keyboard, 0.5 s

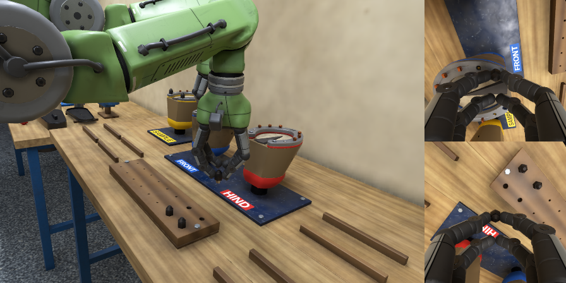R 30 232 515, 2 99 11, -98 0 17, 9, tips 18 -12 146, 18 13 146, -18 8 144, -18 -8 144. L 9 178 765, -4 99 10, -93 0 -38, 9, tips 19 12 147, 18 -13 146, -18 -7 145, -18 9 145. Base. Camera 346, 2 33 94, 100 -6 0

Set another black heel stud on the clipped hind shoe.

R> d24 r47 w24 q58 x9 thumb 0 6 -2 index 0 -7 -3 middle 0 -7 -3 ring 0 7 -3 L> d17 f1 s4 e61 x9 index 0 1 0
